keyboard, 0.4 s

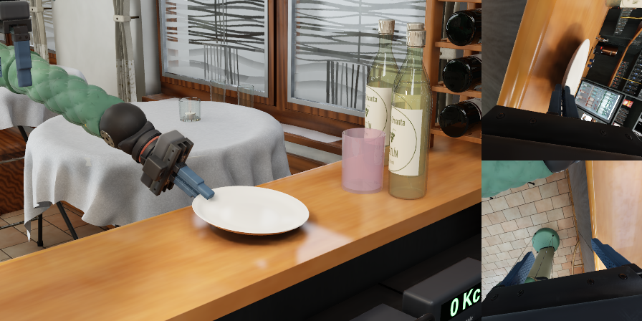R -389 182 1122, 0 100 0, 66 0 -76, 110. L -69 403 1128, 73 50 -46, 42 -86 -27, 4. Camera 1629, 0 29 96, 100 1 0

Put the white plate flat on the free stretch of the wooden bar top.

L> d1 f7 x4
